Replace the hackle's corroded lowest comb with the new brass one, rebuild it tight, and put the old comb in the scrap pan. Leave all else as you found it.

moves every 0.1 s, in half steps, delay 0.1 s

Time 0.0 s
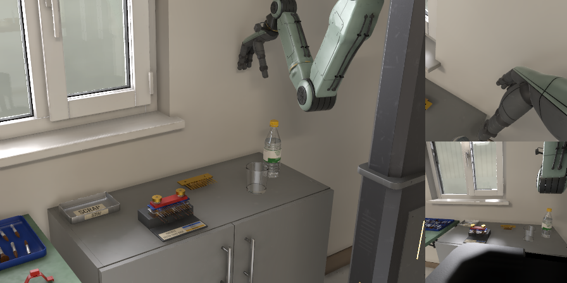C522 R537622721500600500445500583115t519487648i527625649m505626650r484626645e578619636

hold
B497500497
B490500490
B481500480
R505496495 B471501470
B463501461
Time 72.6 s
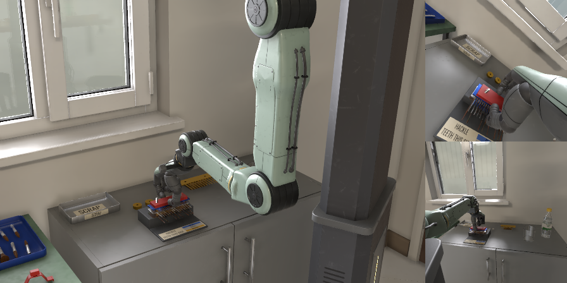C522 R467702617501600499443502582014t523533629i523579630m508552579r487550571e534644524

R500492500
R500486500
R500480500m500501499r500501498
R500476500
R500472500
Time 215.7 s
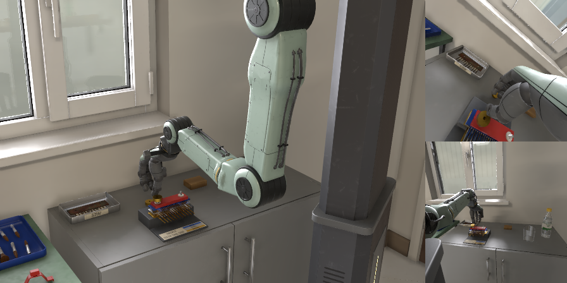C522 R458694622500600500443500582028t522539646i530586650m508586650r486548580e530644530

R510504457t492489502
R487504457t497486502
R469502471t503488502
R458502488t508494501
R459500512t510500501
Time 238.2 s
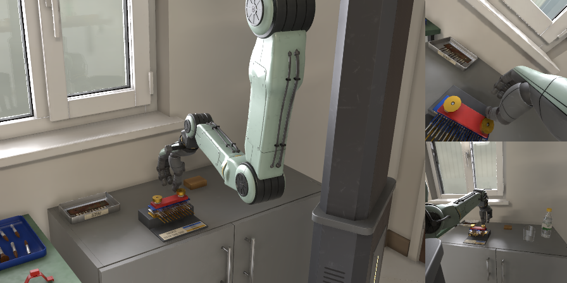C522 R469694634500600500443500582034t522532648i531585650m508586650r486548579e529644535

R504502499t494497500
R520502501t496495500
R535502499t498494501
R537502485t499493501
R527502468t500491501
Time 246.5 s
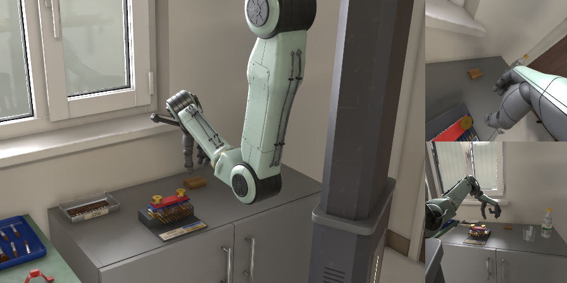C522 R489676632500600500547500588060t519517648i531596650m509596650r487548579e526644536

hold
hold
hold
hold
hold
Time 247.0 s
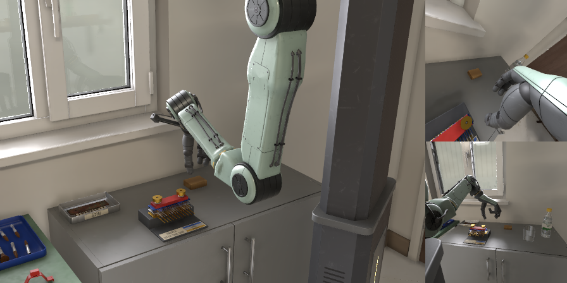C522 R489676632500600500547500588060t519517648i531596650m509596650r487548579e526644536

done
